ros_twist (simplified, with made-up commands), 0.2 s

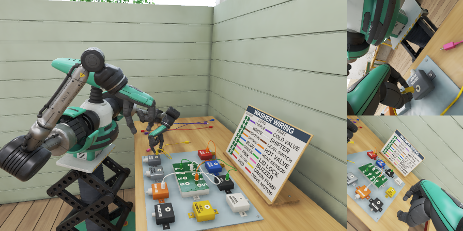R 421 -390 378, 1 1 -100, 85 52 1, 15, tips 15 26 125, 15 68 125, 7 44 74, -10 40 66, -22 39 59. L 358 25 77, 15 -38 -91, 94 34 1, 4, tips 16 -32 125, 16 -57 125, 7 -45 63, -10 -43 56, -22 -42 51. Base. Camera 593 -904 594, -14 94 -32, 99 15 0

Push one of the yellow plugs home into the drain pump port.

right_twist: {linear: {x: 0.000, y: 0.000, z: 0.000}, angular: {x: 0.00, y: 0.00, z: 0.00}}
right_gripper: {position: 0.015}
right_thumb: {thumb_x: 0.000, thumb_y: 0.000, thumb_z: 0.000}
right_index: {index_x: 0.000, index_y: 0.000, index_z: 0.000}
right_middle: {middle_x: 0.000, middle_y: 0.000, middle_z: 0.000}
right_ring: {ring_x: 0.000, ring_y: 0.000, ring_z: 0.000}
right_little: {little_x: 0.000, little_y: 0.000, little_z: 0.000}
left_twist: {linear: {x: -0.001, y: -0.011, z: -0.015}, angular: {x: 0.00, y: 0.00, z: 0.00}}
left_gripper: {position: 0.000}
left_thumb: {thumb_x: 0.000, thumb_y: 0.000, thumb_z: 0.000}
left_index: {index_x: 0.000, index_y: 0.000, index_z: 0.000}
left_middle: {middle_x: 0.000, middle_y: 0.000, middle_z: 0.000}
left_ring: {ring_x: 0.000, ring_y: 0.000, ring_z: 0.000}
left_little: {little_x: 0.000, little_y: 0.000, little_z: 0.000}
cmd_vel: {linear: {x: 0.000, y: 0.000}, angular: {z: 0.00}}
